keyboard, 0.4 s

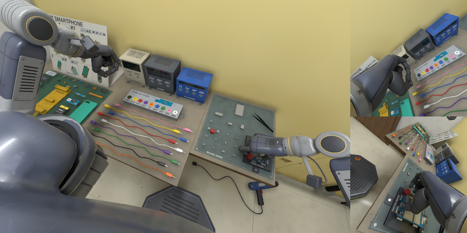R 291 539 180, -4 100 4, -92 -6 38, 14, tips 18 27 106, 17 68 108, 7 43 72, -10 40 63, -22 39 56. L -230 331 408, 0 100 0, -38 0 -93, 0, tips 18 -42 104, 22 -52 106, 7 -45 61, -10 -44 55, -22 -42 50. Base. Camera 567, 0 83 56, 100 0 0

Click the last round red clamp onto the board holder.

R> r5 ring 0 -1 2 little 1 0 3 L> thumb 0 -1 0 index 1 1 1 middle 0 1 6 ring 0 2 4 little 1 2 4
